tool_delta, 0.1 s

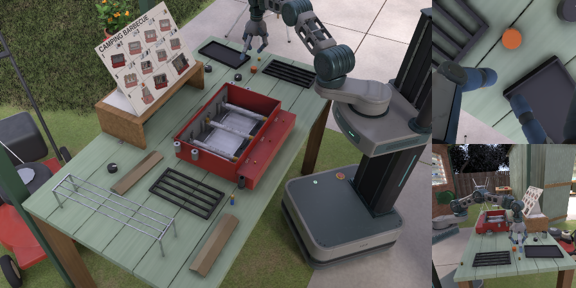R 183 1061 1689, 1 100 0, -83 1 55, 30, tips 0 -25 158, 124 0 139, 0 24 158, -124 0 138. Base. Camera 1167, -1 72 69, 100 1 0

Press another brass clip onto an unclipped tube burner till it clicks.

R456502521499501515500t500500500i500500500m500499500r500500500 B500500500
